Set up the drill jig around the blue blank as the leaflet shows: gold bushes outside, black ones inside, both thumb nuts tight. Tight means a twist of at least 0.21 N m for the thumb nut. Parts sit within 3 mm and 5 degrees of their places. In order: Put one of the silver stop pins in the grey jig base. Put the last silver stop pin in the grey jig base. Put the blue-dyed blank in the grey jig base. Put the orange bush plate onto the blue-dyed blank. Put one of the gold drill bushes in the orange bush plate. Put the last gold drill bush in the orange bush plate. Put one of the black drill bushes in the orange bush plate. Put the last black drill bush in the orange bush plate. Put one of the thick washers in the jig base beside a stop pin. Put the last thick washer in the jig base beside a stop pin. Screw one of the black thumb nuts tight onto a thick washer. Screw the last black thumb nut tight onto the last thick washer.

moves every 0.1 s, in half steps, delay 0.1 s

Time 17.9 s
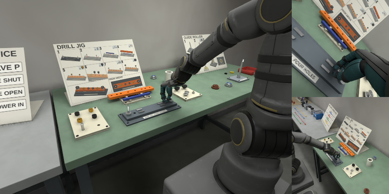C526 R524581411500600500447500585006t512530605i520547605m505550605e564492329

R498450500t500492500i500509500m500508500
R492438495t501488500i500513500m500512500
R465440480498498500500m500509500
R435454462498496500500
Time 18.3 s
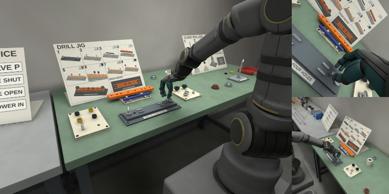C526 R523573411500600500447500585025t512521605i520558605m505559605e564492323

R406472446498494500500t500497500
R392486437500492500500e482502477
R385496434500492500500e481502487
R383500434500492500500e480502497
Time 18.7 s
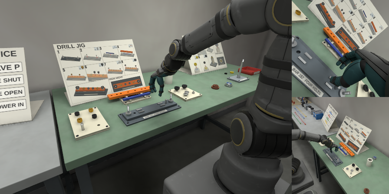C526 R507568402500600500444501583032t512517605i520562605m505562605e561492319

R381498434
R385500436498494502500
R402500442498494502500
R421500453
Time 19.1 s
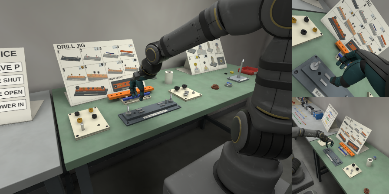C526 R488568390501600499441501581032t512517605i520562605m505562605e559493322

R433494462500496502500e526502586
R436494466500496502500
R419498455500494502500
R402502446500494500500
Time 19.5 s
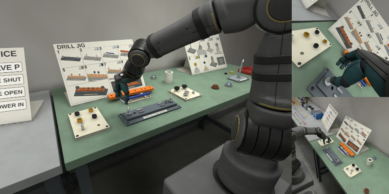C526 R474567382500600499438501579032t512517605i520562605m505562605e561494338

R390502437500494500500
R385502434500494500500
R389508435500494502500
R400516441500494502500
